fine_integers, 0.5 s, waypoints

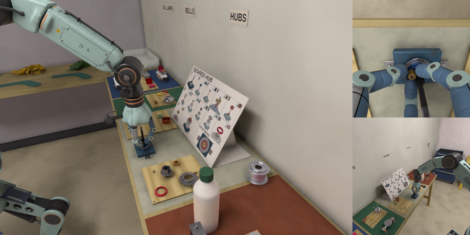R 566 59 48, 0 6 -100, 16 99 5, 14, tips 0 -15 146, 14 7 146, -13 7 146. Base. Camera 721 -580 490, -4 87 -48, 100 2 -6
56610,5892,4756,-2533,-31266,-865,1408,0,-1458,14636,1366,740,14647,-1316,721,14648,0,0,0

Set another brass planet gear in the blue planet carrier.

56321,4748,7942,-2539,-31267,-867,2704,0,-2170,14637,1868,1041,14648,-1844,1039,14646,0,0,0
